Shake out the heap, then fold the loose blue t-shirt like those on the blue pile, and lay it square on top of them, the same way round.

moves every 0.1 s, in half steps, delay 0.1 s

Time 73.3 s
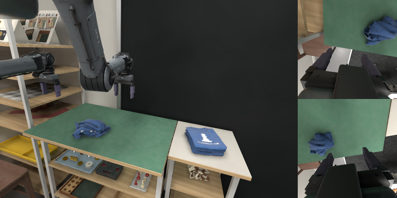C519 R468568460500600500596500471094e461521370 L356575465500600500596500471094e340529376

hold
B505500500
B518500500
B534500500
B544500500
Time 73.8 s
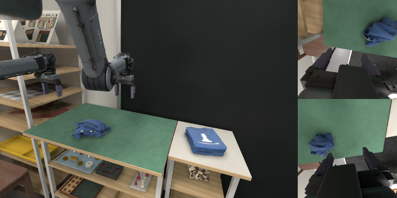C519 R470569464500600500596500471094e462521373 L357576469500600500596500471094e341529379

B546500500
B540500500
B526500500
B510500500
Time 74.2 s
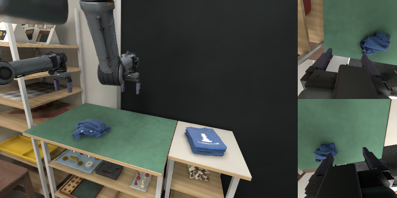C519 R476568483500600500596500471094e468521391 L363575489500600500596500471094e347529398

hold
hold
hold
hold
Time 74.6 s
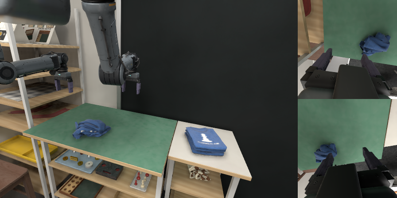C519 R476568483500600500596500471094e468521394 L363575489500600500596500471094e347529400

hold
hold
L505506498501508498500
L508512497502516496497
L512518493503522493500
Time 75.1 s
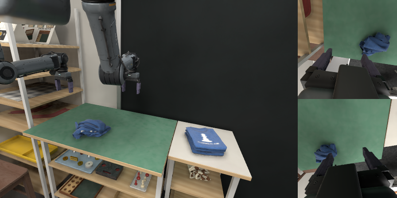C519 R476568484500600500596500471094e468521394 L363576489501600500595500468094e348529400

L515520492504528491495
L517522493504530491505
L516522494505530494490
L517522493505530494500
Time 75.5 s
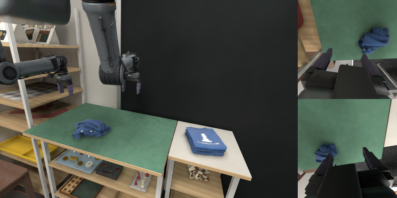C519 R476568484500600500596500471094e468521394 L367580487507600502586495450089e354529396

L518522491504530491500
L517522493504530491500
L516520494504528491500
L509512495503516495500
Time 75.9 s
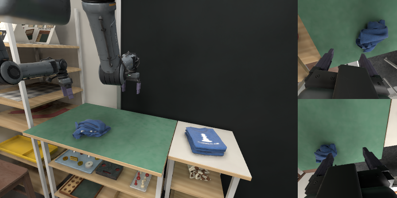C519 R476568484500600500596500471094e468521394 L370585486514599504572493431084e359529393

L503504499501504498505
hold
L500498500e498500508
L504504497501508498500e502500510
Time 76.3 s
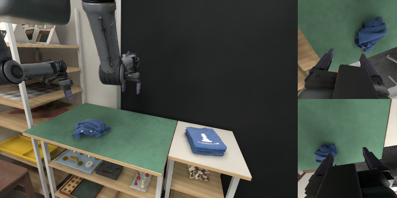C519 R476568484500600500596500471094e468521394 L371587485517599504566491425084e362528393

L510514494503520495503
L512516493503520495495
L506508496
Le498500513
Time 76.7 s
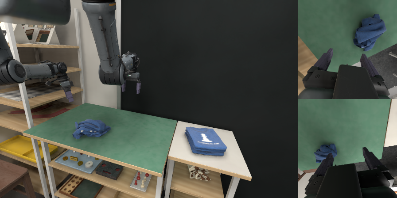C519 R476568484500600500596500471094e468521394 L373589484519598503557491419089e363528394

L500500500500500500500
L502502501501504498500e497500516
L508510497503516495500e498498517
L512518494503526493496
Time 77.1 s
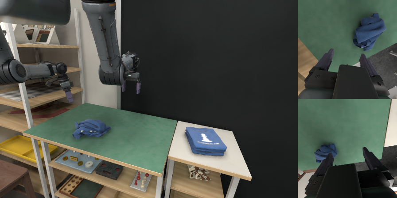C519 R476568484500600500596500471094e468521394 L374589484520598503556491417084e362528396

L516522490503528493500
L518522491504530491500
L518522491504530491500
L518520491504530491496
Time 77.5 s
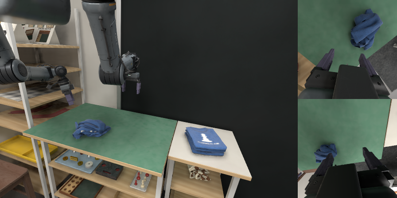C519 R476568484500600500596500471094e468521394 L377594482526596501536491407080e362528399

L516522490504530491500
L515522492504530491500
L515520492503530493500
L515520492504530491497
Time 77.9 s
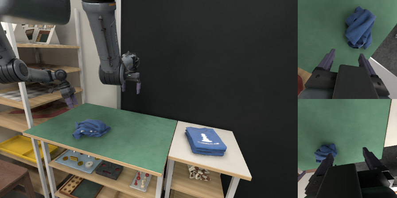C519 R476568484500600500596500471094e468521394 L381599480533594498513493401076e360528401

L516522490504530491500
L516522490504530491500
L516522490504530491500
L515520492503528493497
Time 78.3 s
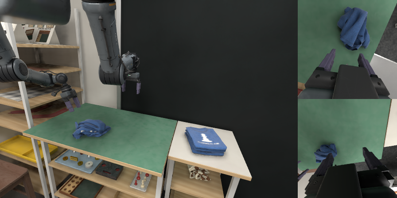C519 R476568484500600500596500471094e468521394 L384604478538592492489496401073e357528405

L511516492503522495500
L507510495503516495500
hold
hold
